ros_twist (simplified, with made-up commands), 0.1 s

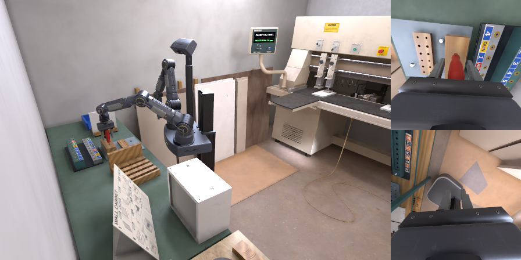R 153 -419 84, 0 0 -100, -70 -71 0, 24. L 600 -6 145, 0 1 -100, 96 29 0, 54. Base. Camera 428 1677 946, -26 -86 -43, -96 29 -1

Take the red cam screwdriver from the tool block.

right_twist: {linear: {x: 0.000, y: 0.000, z: 0.000}, angular: {x: 0.00, y: 0.00, z: 0.00}}
right_gripper: {position: 0.024}
left_twist: {linear: {x: 0.000, y: 0.002, z: -0.015}, angular: {x: 0.00, y: 0.00, z: 0.00}}
left_gripper: {position: 0.014}
cmd_vel: {linear: {x: 0.000, y: 0.000}, angular: {z: 0.00}}
